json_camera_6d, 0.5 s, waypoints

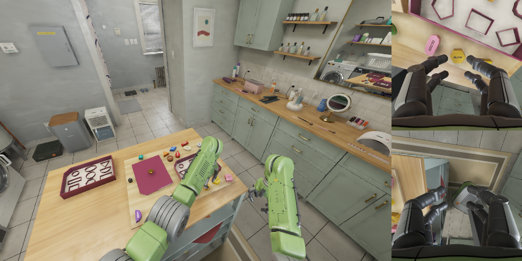R 300 333 681, -2 80 59, 61 48 -63, 40, tips 18 -28 146, 18 28 147, -18 28 147, -18 -28 147. L 62 269 772, -2 80 60, 65 -44 62, 35, tips 18 26 147, 18 -25 147, -18 -25 147, -18 25 147. Base. Head 0 37. Camera 755, 2 -80 -60
{"right": {"position": [0.300, 0.333, 0.681], "rotation": [0.793, -0.351, 0.499, 0.610, 0.480, -0.631], "gripper": 0.040, "thumb": [0.018, -0.028, 0.146], "index": [0.018, 0.028, 0.147], "middle": [-0.018, 0.028, 0.147], "ring": [-0.018, -0.028, 0.147]}, "left": {"position": [0.062, 0.269, 0.772], "rotation": [-0.757, -0.406, 0.512, 0.653, -0.440, 0.616], "gripper": 0.035, "thumb": [0.018, 0.026, 0.147], "index": [0.018, -0.025, 0.147], "middle": [-0.018, -0.025, 0.147], "ring": [-0.018, 0.025, 0.147]}, "base": [0.000, 0.000, 0.000], "head": [0.003, 0.640]}

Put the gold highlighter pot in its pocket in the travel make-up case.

{"right": {"position": [0.300, 0.333, 0.681], "rotation": [0.793, -0.350, 0.499, 0.609, 0.480, -0.631], "gripper": 0.041, "thumb": [0.018, -0.027, 0.146], "index": [0.018, 0.029, 0.147], "middle": [-0.018, 0.029, 0.147], "ring": [-0.018, -0.028, 0.147]}, "left": {"position": [0.061, 0.303, 0.805], "rotation": [-0.762, -0.396, 0.512, 0.647, -0.449, 0.616], "gripper": 0.035, "thumb": [0.018, 0.026, 0.147], "index": [0.018, -0.025, 0.147], "middle": [-0.018, -0.025, 0.147], "ring": [-0.018, 0.025, 0.147]}, "base": [0.000, 0.000, 0.000], "head": [0.003, 0.640]}
